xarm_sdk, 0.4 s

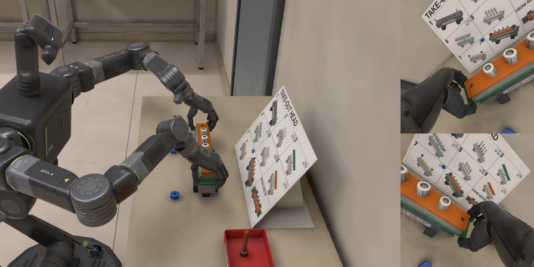R 598 -31 916, 2 1 -100, 98 20 2, 49, tips 15 15 124, 21 79 126, 3 78 126, -12 72 122, -27 73 109. L 539 259 915, 2 1 -100, -98 -21 -2, 49, tips 15 -15 124, 21 -79 125, 4 -79 125, -13 -72 122, -28 -75 109. Base. Camera 689 -1034 1773, -10 82 -56, 99 14 3
right.set_servo_cartesian([598.3, -31.1, 915.7, 179.0, -0.1, 101.7])
right.set_gripper_position(431)
right.move_thumb(14.7, 14.8, 124.4)
right.move_index(21.2, 78.5, 125.7)
right.move_middle(3.1, 78.3, 125.9)
right.move_ring(-12.3, 71.6, 121.5)
right.move_little(-27.3, 73.4, 109.5)
left.set_servo_cartesian([538.6, 258.6, 915.1, -179.0, 0.1, -78.1])
left.set_gripper_position(433)
left.move_thumb(14.8, -14.9, 124.1)
left.move_index(21.2, -78.7, 125.3)
left.move_middle(3.9, -79.0, 125.4)
left.move_ring(-12.9, -72.5, 121.8)
left.move_little(-27.5, -75.1, 109.0)
base.move(0.0, 0.0, 0.0)

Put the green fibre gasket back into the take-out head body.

right.set_servo_cartesian([598.2, -31.2, 895.7, 179.0, -0.1, 101.8])
right.set_gripper_position(301)
right.move_thumb(15.2, 33.6, 121.4)
right.move_index(20.4, 67.1, 123.5)
right.move_middle(4.1, 70.5, 123.9)
right.move_ring(-12.4, 71.6, 121.6)
right.move_little(-27.3, 73.3, 109.4)
left.set_servo_cartesian([538.1, 258.5, 896.0, -178.9, 0.1, -78.1])
left.set_gripper_position(303)
left.move_thumb(16.1, -33.1, 121.1)
left.move_index(20.9, -68.3, 124.1)
left.move_middle(4.2, -71.3, 123.7)
left.move_ring(-12.9, -73.3, 121.8)
left.move_little(-27.5, -75.1, 108.9)
